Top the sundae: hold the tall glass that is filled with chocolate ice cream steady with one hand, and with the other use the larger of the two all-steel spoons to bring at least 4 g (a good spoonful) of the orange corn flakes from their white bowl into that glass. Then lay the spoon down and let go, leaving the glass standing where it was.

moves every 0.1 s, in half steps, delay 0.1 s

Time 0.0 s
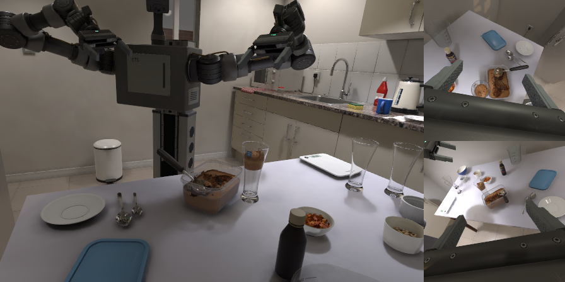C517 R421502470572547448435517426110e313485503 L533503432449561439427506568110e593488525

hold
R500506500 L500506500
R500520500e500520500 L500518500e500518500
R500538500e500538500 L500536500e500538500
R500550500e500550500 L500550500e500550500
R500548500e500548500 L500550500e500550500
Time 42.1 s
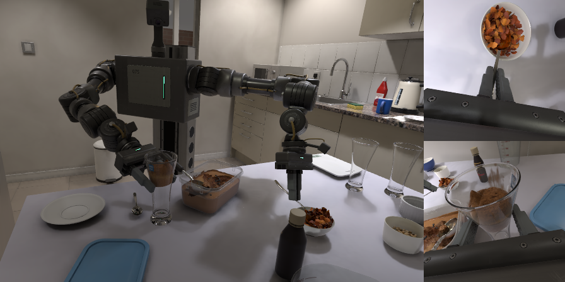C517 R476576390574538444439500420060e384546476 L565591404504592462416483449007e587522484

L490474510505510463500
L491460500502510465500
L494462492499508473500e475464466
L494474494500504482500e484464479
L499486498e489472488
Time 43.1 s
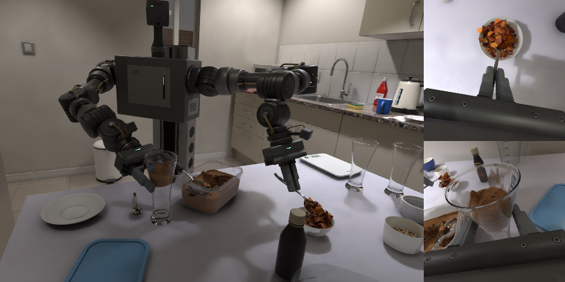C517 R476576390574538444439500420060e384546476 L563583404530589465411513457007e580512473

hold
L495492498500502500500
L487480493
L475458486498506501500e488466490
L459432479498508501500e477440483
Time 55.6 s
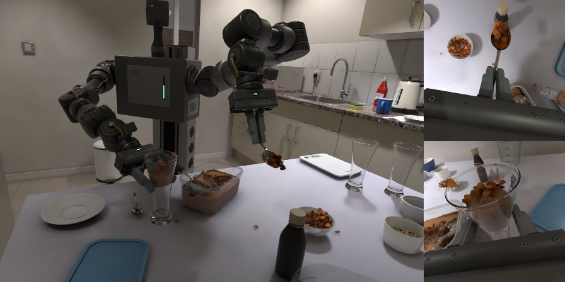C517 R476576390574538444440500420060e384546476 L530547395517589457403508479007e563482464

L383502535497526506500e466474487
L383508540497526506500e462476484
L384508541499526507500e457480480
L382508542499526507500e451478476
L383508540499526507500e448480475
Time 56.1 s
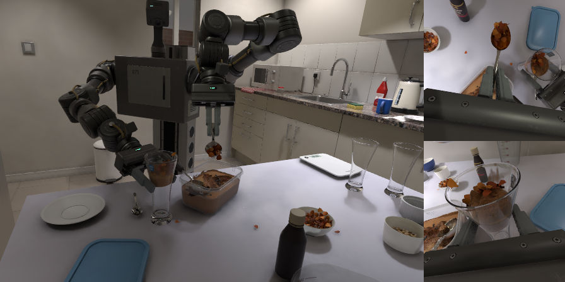C517 R476576390574538444439500420060e384546476 L502547404503588453400504501007e554476460

L388506537504522512500e452484478
L401502532512514518500e468494483
L434494517528500531500e505514493
L466486500540486542500e537532501
L485478490549476549500
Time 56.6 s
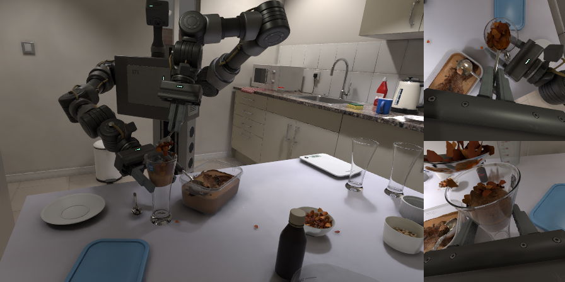C517 R476576390574538444440500420060e384546476 L477548412486591460401491514007e544473455

L489476488551474550500
L487476489548470547500
R498498501499500498500 L487478489545466546500
L490482490538458546500
L493486490533452546500
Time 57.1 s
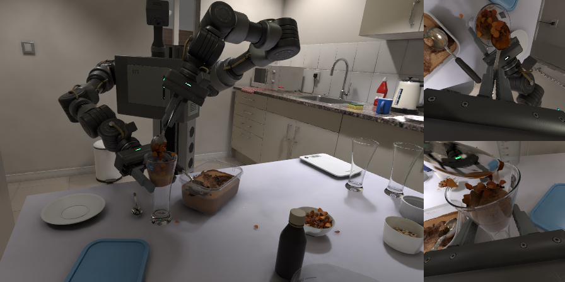C517 R476576390574538444439500420060e384546476 L474542409454588490414453480007e555484455

L494488492531450545500
L493488490531448545500
L493486490531448542500
R500498500 L494486489531448542500e545550530
L494486489531450542500e542544532
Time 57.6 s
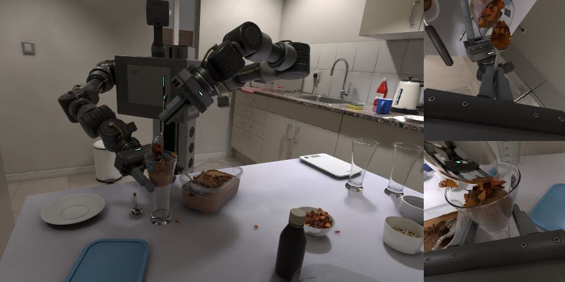C517 R476576390574538444439500420060e383546476 L472539406429569486453439436007e567499460

L496486488530450543500
L497490490523458535500
L498492492516466526500
L498496496509474518500
L499498498507478512500
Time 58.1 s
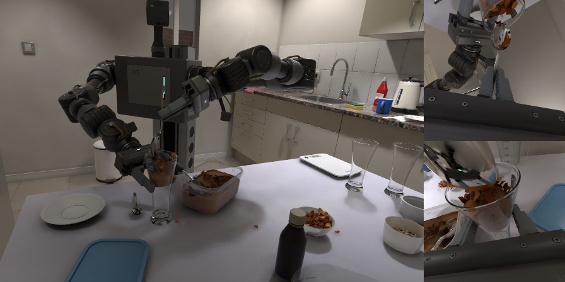C517 R476576389574538444439500421060e384546476 L471536404418549470500448415007e575508466

L499500498506482511500
L501498497506482511500
L501498497504486507500
L500498500503490505500
hold
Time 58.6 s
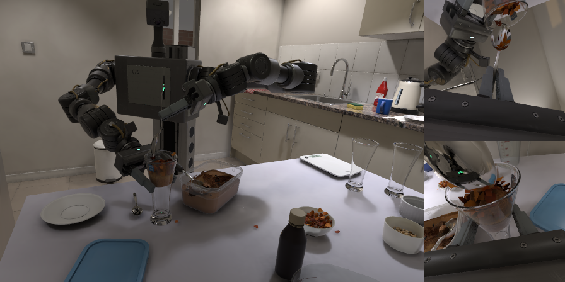C517 R476576389574538444439500420060e384546476 L471536403420543459519453414007e578511469

hold
hold
hold
hold
hold
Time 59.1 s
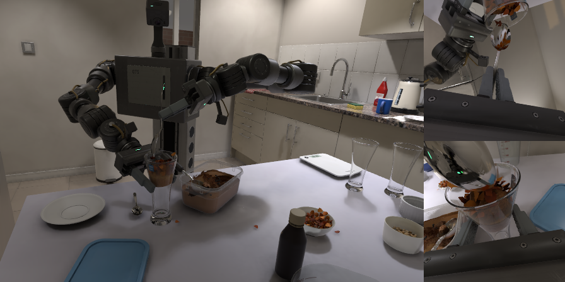C517 R476576389574538444439500420060e384546476 L471536403420543458521454414007e578511469

L499502503491504496500
L501504506482512491500
L505506513468522483500
L507508517457530475500
L507510521448534471500
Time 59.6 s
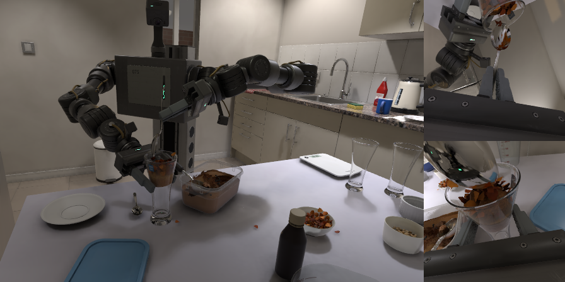C517 R476576389574538444439500420060e384546476 L472537404420543459512444418007e578512470

L505512522446536470500
L507512521445538468500
L512512518447536469500
L539506504457522475500
L569502486470504482500
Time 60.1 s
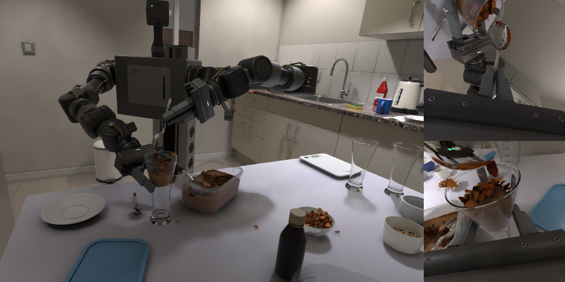C517 R476576389574538444439500420060e384546476 L474540408419546463473416453007e580513472

L597494469484488491500
L608492461494478497500
L614490455498472501500
L614490455498470501500
L615492457498470501500
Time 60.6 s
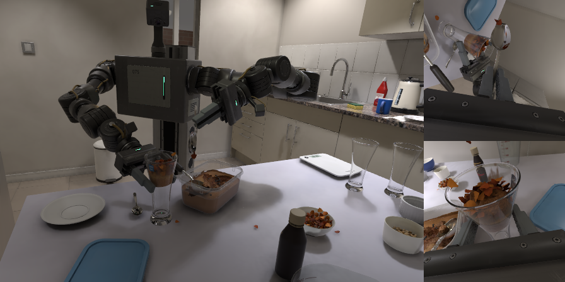C517 R476576389574538444439500420060e384546476 L496539402427547450469413462007e587519483

L618494458498470501500
L618502462499470503500e512528535
L616516468500470500500e511532537
L611536479498472501500e514536543
L604558490498476501500e514536552
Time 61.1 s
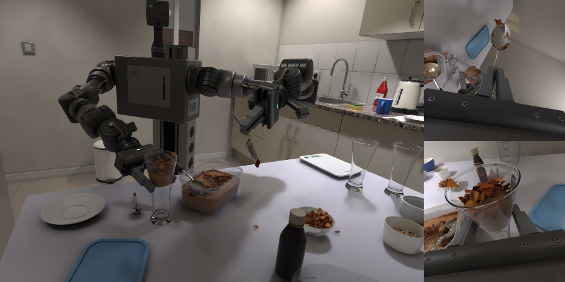C517 R476576390574538444439500421060e383547476 L525539392441546433481412457007e590525493

L590578507500478500500e513542559
L577588518500482500500e510544562
L563596525500486500500e508544562
L556600529498486501500
L550600530500488500500
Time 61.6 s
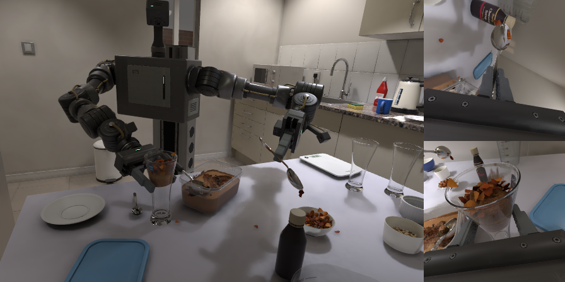C517 R476576389574538444439500420060e384546476 L546558393453545424489412454007e593535507

L547590529500490500500
L536570521500492500500e498526535
L525546516498494501500
L511522508
hold
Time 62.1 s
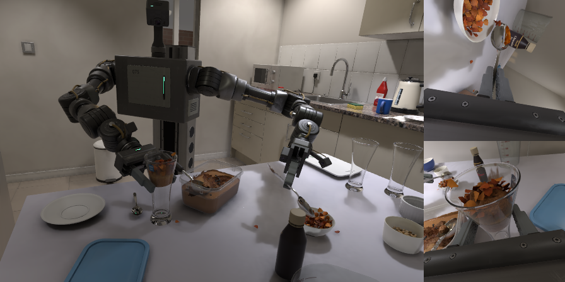C517 R476576389574538444439500420060e384546476 L557578399459545420493411454007e593542517

hold
L500498500
hold
hold
hold
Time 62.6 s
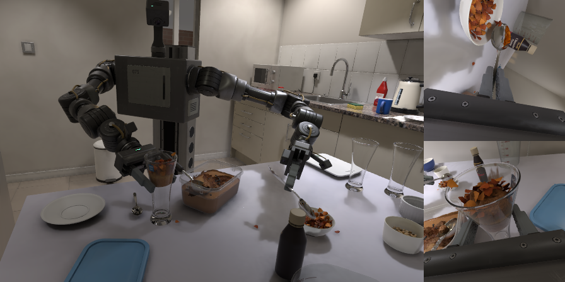C517 R476576389574538444439500420060e384546476 L557579400459544420493411454007e593542518

L498506501
L498514501
L501526502499498503500
L504536503497498504500
L513538507497498504500
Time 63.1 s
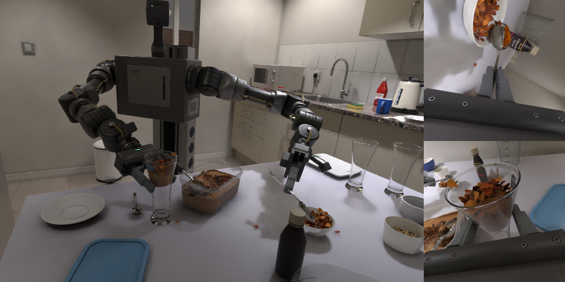C517 R476576389574538444439500420060e384546476 L557582400460544420494411454007e593543518

L522532511
L533518519504504491500
L536508521511510478500
L529500516515514469500e508460485
L516500509518516466500
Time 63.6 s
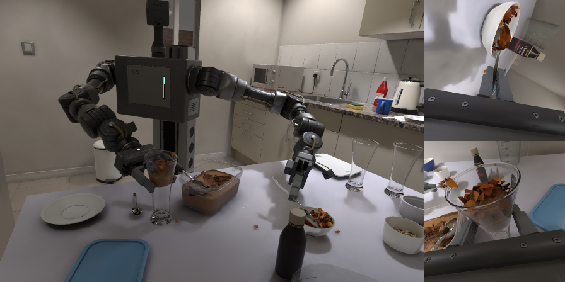C517 R476576389574538444439500420060e384546476 L563588403460547422489413453007e593542519

L509500504517516464500
L505500502516516462500
L505500497516516462500
L505500497517516464500
L499500507516514467500
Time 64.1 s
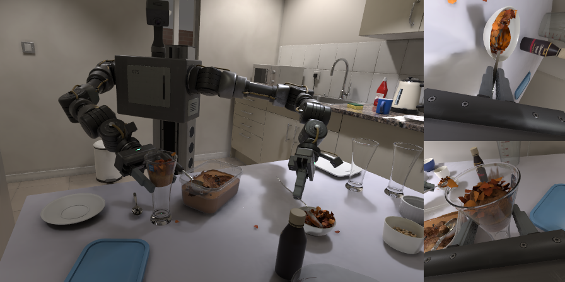C517 R476576389574538444439500420060e384546476 L566588404468569435457428445007e594532511

L494500519516514467500
L501500506514514467500
L510500485514514467500
L503500494514512467500
L492500515514512467500
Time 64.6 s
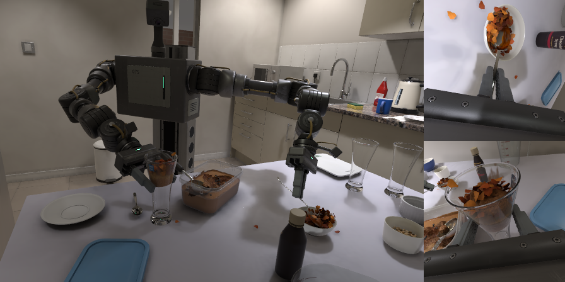C517 R476576390574538444439500420060e384546476 L567589404482584448433451444007e592526500

L496500509513514468500
L505502488514514467500
L501506493514514467500
L489506513513512466500
L492498511511512465500
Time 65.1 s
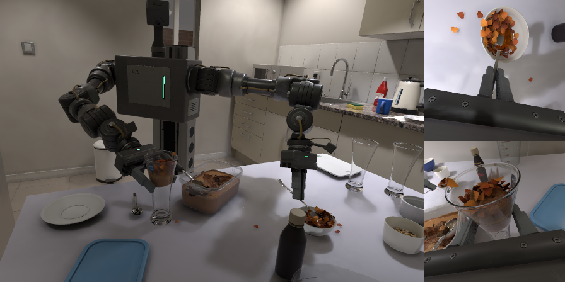C517 R476576389574538444439500420060e384546476 L567590404501592461417478448007e588522487

L498488492509512466500
L499482485506510472500
L491480491501506477500
Re500502500 L488476499499504480500e484472474
L489474501500504482500e483462477
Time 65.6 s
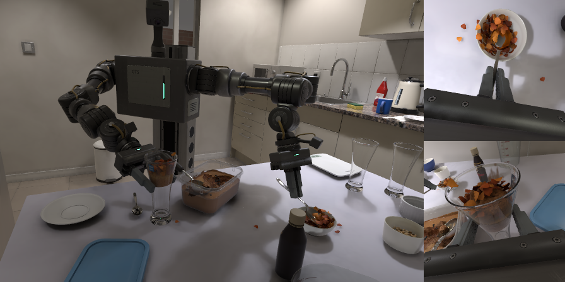C517 R476576389574538444439500420060e384546476 L565588404521591466411504455007e583520477

L493474499501504484500e485460481
L496480500500502487500e487468484
hold
hold
L501500502
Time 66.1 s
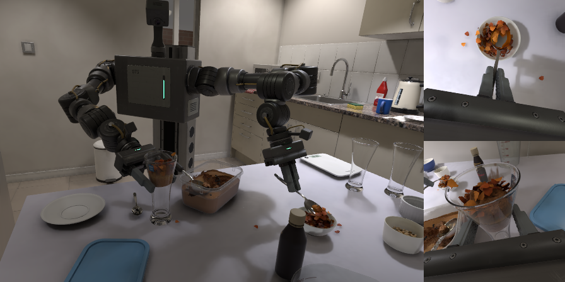C517 R476576389574538444439500420060e384547476 L563583404531588464411514457007e580512473

hold
hold
hold
L494486497500502500500
L482470491498504501500e492474493
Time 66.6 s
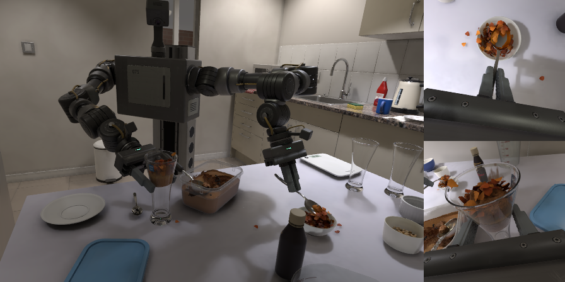C517 R476576389574538444439500420060e384547476 L564583404531588465411514457007e580512473

L466442482499508503500e481448485
L453420475499510503500e471428479
L444404471499510503500e463420477
L438402469498512501500e458420477
L431404473499514503500e456424480
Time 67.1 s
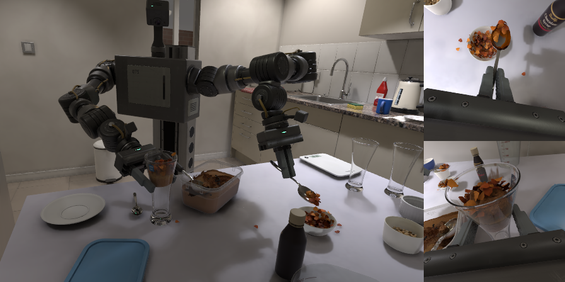C517 R476576389574537444439500420060e384547476 L555569399527589462408512462007e576500469

L425410479499516503500e454430481
L410422489497518504500e458440484
L398436500497522504500e459448486
L388458514498524505500e464460487
L382474524498526505500e466468487
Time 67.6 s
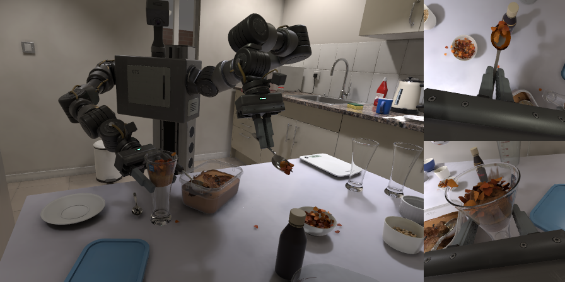C517 R476576389574537444439500420060e384547476 L536549395519588458403509476007e565484465

L382494533498526505500e467474486
L382504538499526507500e467478484
L383508540499526507500e463478481
L384508541499526507500e457478478
L384508541498526505500e451478476
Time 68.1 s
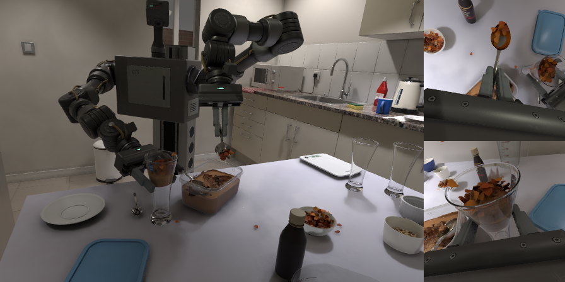C517 R476576389574537444439500420060e384547476 L507546402506588454400505497007e556477461

L382508542499526507500e447480476
L390504536507520512500e452484478
L404498528517512518500e467492484
L435488510533498528500e494508489
L465480494548486536500e514522493
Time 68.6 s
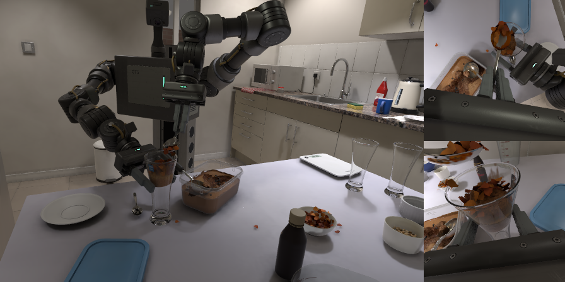C517 R476576389574538444439500420060e384547476 L480548410491590457401497515007e544472455

L482472483557476540500
L483470482558474542500
L484472483552468543500
L486476487545462542500
L490482490538454541500
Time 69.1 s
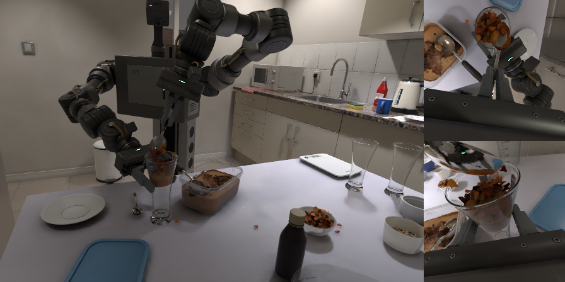C517 R476576389574538444439500420060e384547476 L474542408464593494408464488007e547478453

L493486490531448542500
L493488490529444541500
L493488490529444541500
L493488488529446541500
L495488487529444541500e558558533
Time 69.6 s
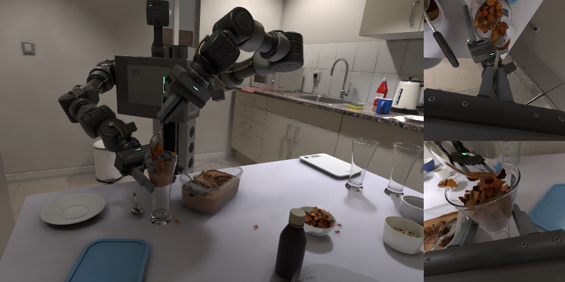C517 R476576389574538444439500420060e384546476 L471538405435576496440446441007e560493455

L495486487529444541500
L496486488528446540500
L498490492521458532500
L498494496511470521500
L499498498505476513500
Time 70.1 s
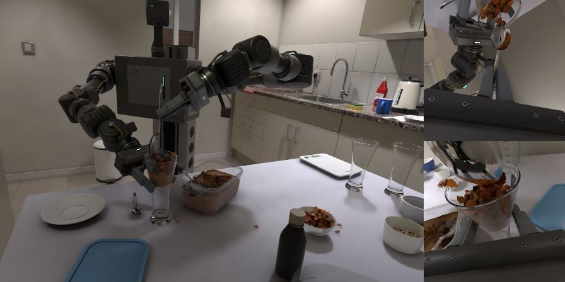C517 R476576390574538444439500420060e384547476 L471536401419555478491451413007e571506462

L497500499504478512500
L499498498504480512500
L500498500503482510500
L500500500502486508500
L500500500503490505500
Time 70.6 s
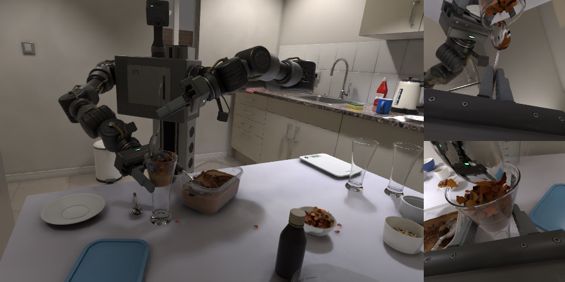C517 R476576389574538444439500420060e384547476 L470535401419547465512455412007e575510465

hold
L498498501500498500500
hold
hold
hold
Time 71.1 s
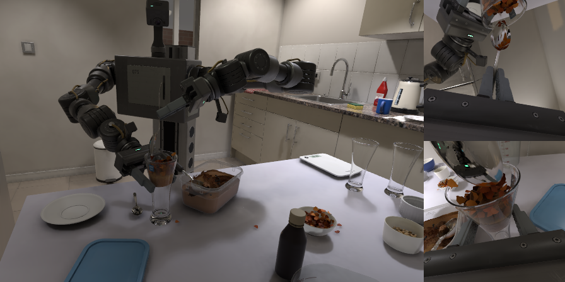C517 R476576389574538444439500420060e384547476 L470535401420546461518456412007e575510466

L500502504491506496500
L503504510482512491500
L507508517467520484500
L509510520457528478500
L509514525447534474500
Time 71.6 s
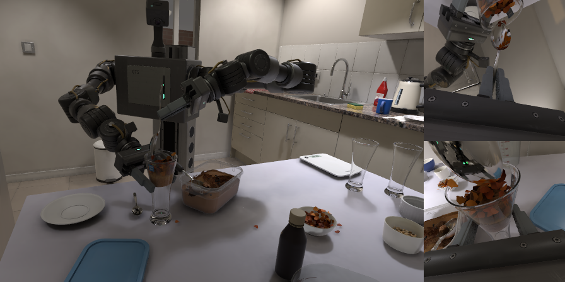C517 R476576389574538444439500420060e384547476 L471536402420546462509445417007e576511467

L510514527442536472500
L508516528440538473500
L516514526445536473500
L544510515457520478500
L577504504469502485500
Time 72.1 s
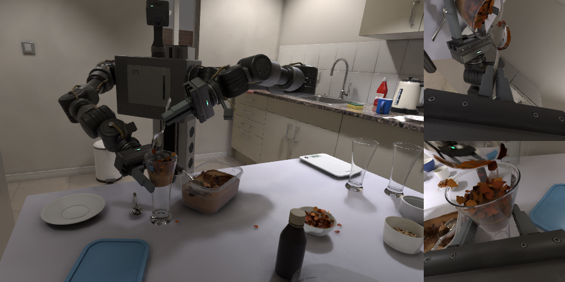C517 R476576389574538444439500420060e384547476 L473540408420547464472416453007e579513471

L605500494485484492500
L618496487494476497500
L622496483498472501500
L622494483498470501500e529540571
L625496484498468501500e522544567
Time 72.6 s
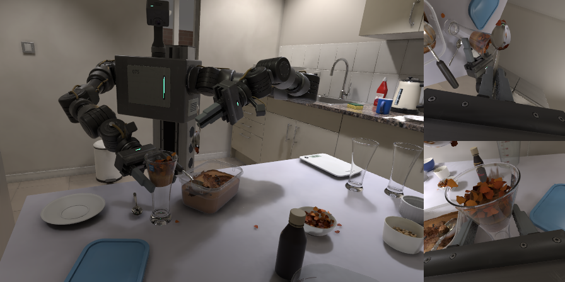C517 R476576390574538444439500421060e384547476 L498540407428547449470413462007e589521488

L623496484498470501500
L624496482501470502500
L622502483501470502500
L620514484500470500500e508530550
L615534486498472501500e507534551
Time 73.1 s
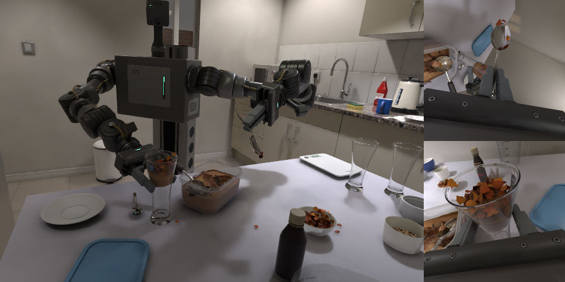C517 R476576389574538444439500420060e384547476 L528540403442546432482412456007e593530503

L602558487498476501500e505534552
L583580490498480501500e502534546
L560600493500484500500e500530538
L543610495500488500500e498532535
L530614497500492500500
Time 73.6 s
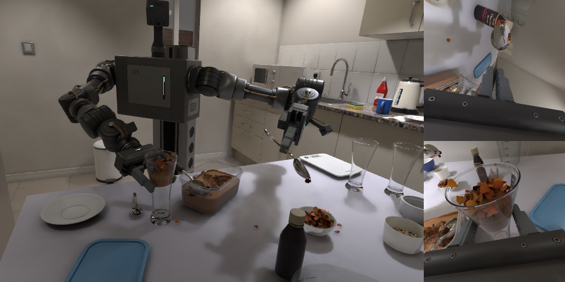C517 R476576390574538444439500420060e384547476 L551555400456545422491412454007e594538514

L524606499500494500500
L516582501
L510554502499498498500
L504526500499498498500
hold
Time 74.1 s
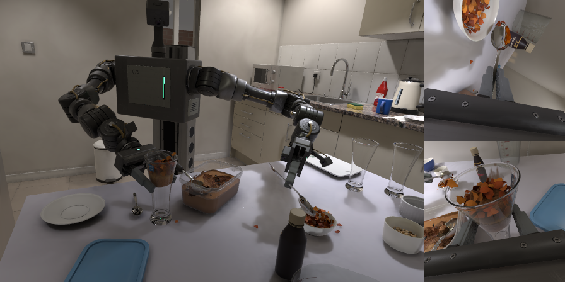C517 R476576390574538444439500420060e384547476 L557578400459545421493412454007e593542517

hold
hold
hold
hold
hold
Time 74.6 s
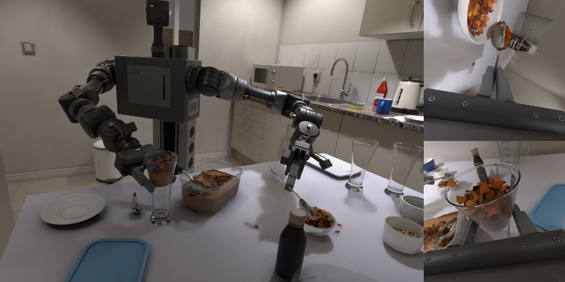C517 R476576390574538444439500420060e384547476 L557579399460545420493412454007e593542517

L498498496500492500500e497512499
L495498491500484500500
L492498481498468501500
L490500473498456501500
L488498468500446500500
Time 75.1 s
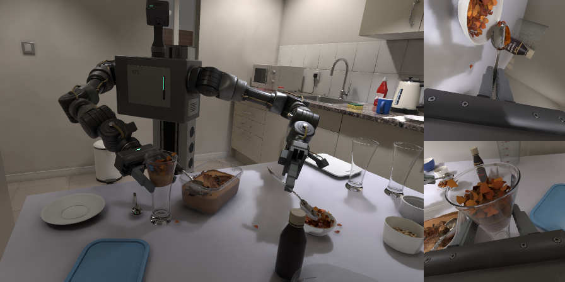C517 R476576390574538444439500420060e384547476 L557579398469545416498412453007e593544517

L488498468500444500500
L489502470500444500500e496444416
L491510475497448499500e490424401
L494526485496464500500e489428415
L498540496e489456445
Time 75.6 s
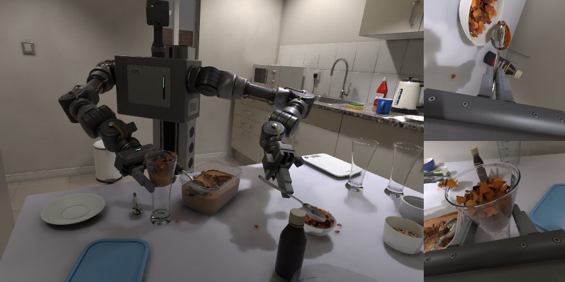C517 R476576389574538444439500420060e384547476 L554580390508545411519411457007e592535501

L507540512496496502500
L513532525500500500500
L517518536509504495500e513502536
L519506540518510491500e514500547
L515500533528514485500e509486529
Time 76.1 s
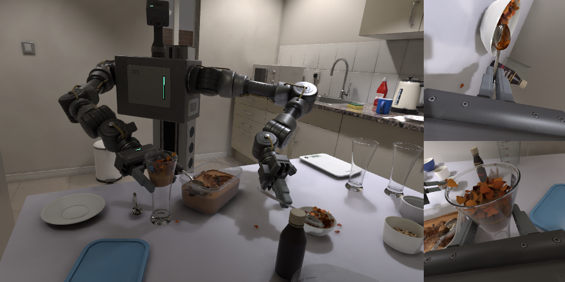C517 R476576389574538444439500420060e384547476 L556588393514544412521411459007e591530497

L511498521534514482500
L503498510536516479500
L501500506536516479500
L498500508536516479500
L498498508534514479500
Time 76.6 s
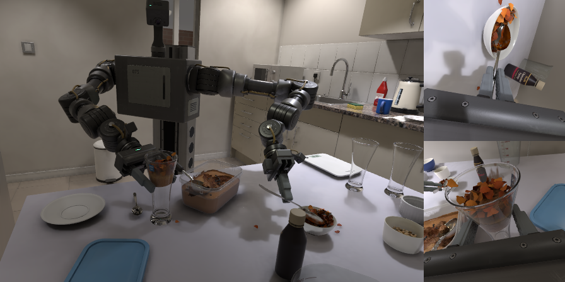C517 R476576390574538444439500420060e384547476 L558588398511564424502424435007e592526497

L508498502534514479500
L518500495533514480500
L503502501532514483500
L483502511529512482500
L492500506531512481500
